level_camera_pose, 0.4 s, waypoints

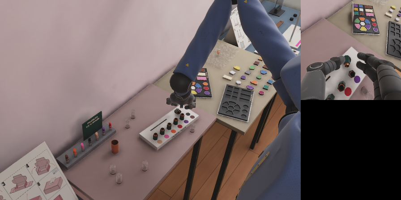R 205 1119 1240, 10 82 56, 99 -7 -8, 33, tips 0 -28 177, 15 27 178, -15 27 178. Camera 1211, 3 66 75, 100 -4 0
R551780560510582556599493492033t500500500i500500500m500500500

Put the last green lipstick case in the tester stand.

R548782560497572570594478526033
